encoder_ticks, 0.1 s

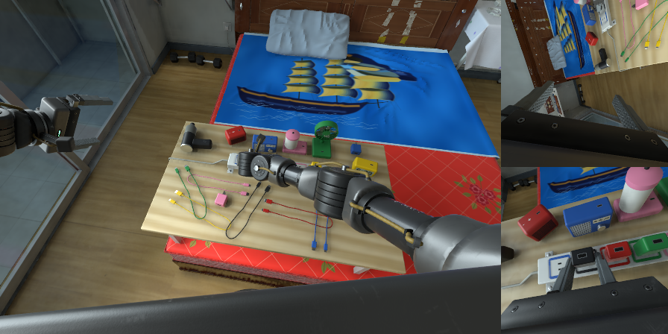R joints 45 -2 -79 39 -5 -51 -87, 668 -77 829, 62 -16 -76, -25 -97 0, 37. L joints 70 71 -79 117 -33 -14 -16, 573 327 1172, 66 -43 -62, -35 55 -76, 110. Torso joints 930. Base. Head -5 57. Camera 120 -6 1612, 55 -5 -84, -9 -100 0
2557,2030,1152,2493,1992,1469,1060,37,2849,2860,1144,3377,1675,1886,1865,110,930,0,0,2048,1988,2694

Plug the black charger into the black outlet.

2556,2015,1149,2453,1996,1495,1059,26,2850,2858,1144,3374,1675,1887,1864,110,929,0,0,2048,1988,2694
